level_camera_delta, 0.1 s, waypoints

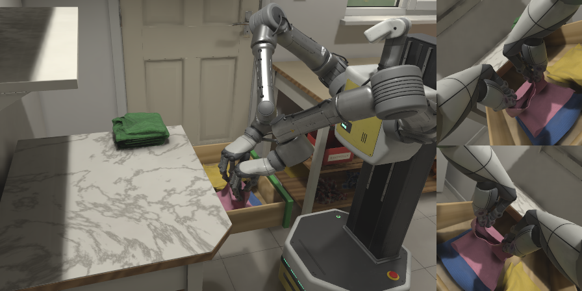R 77 700 1036, -17 98 -13, -79 -21 -58, 0, tips 17 42 135, 25 54 136, 6 54 136, -11 52 132. L 102 699 961, -22 98 0, 98 22 3, 0, tips 17 -43 135, 25 -52 135, 8 -53 136, -11 -51 131. Base. Camera 1457, 2 49 87, 100 -5 0

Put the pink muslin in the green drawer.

R514514505502499498500t503521492i497487495m500495497r500500500 L514514505501501497501t502481492i497510496m499507496r500500500 B500500500
